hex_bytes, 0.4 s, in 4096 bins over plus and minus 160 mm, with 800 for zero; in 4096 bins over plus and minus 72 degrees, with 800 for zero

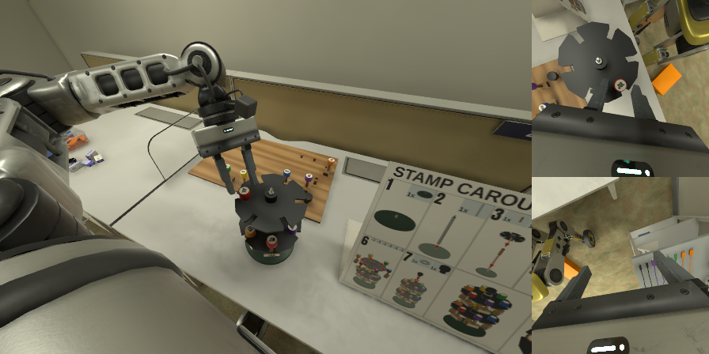R 496 199 -365, 0 100 0, 85 0 -52, 110. L -49 261 247, 25 88 -41, -86 0 -52, 40. Base. Head 31 45. Camera 482, 0 70 71, 100 0 0

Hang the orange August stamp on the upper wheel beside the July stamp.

8008008008008008000007435A774687A7FF721A1E800800800800800
